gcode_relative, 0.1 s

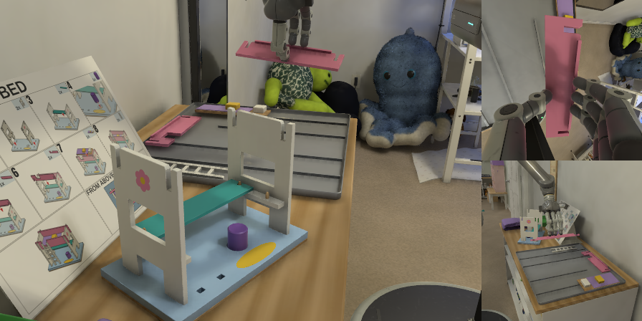R 505 -152 252, -6 -52 -85, -22 -83 52, 35, tips 0 -30 176, 30 29 178, 0 28 178, -30 28 178. Base. Camera 415 999 429, 16 -91 -39, -98 -18 1

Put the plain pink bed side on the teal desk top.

G91 G1 X3.0 Y19.6 Z12.5 A-2.1 B4.4 C7.5 S20.0
